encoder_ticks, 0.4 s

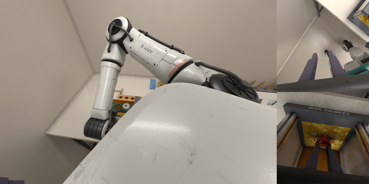R joints 103 19 -132 128 -108 88 -4, 345 -233 68, 25 -52 -82, 90 43 0, 22. L joints 111 36 -89 121 111 -93 -114, 339 109 268, 0 0 -100, -34 -94 0, 35. Torso joints 389. Base. Head -57 46. Camera 114 -68 558, 38 -58 -72, -84 -55 0
3217,2261,542,3506,815,3045,2001,22,3308,2454,1034,3421,3310,995,748,35,389,0,0,2048,1400,2572

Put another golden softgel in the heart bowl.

3217,2261,542,3507,815,3046,2002,37,3308,2454,1034,3421,3310,995,748,35,389,0,0,2048,1401,2572
